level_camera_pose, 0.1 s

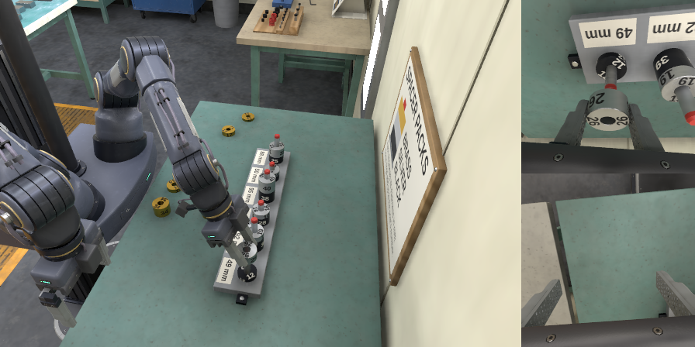R -295 603 368, 0 100 0, 19 0 98, 110. L -27 707 523, 43 89 -17, 36 0 93, 45. Base. Camera 1666, 0 67 74, 100 -1 0
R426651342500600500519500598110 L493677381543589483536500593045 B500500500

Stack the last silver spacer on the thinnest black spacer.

L493678381543589483536500593025
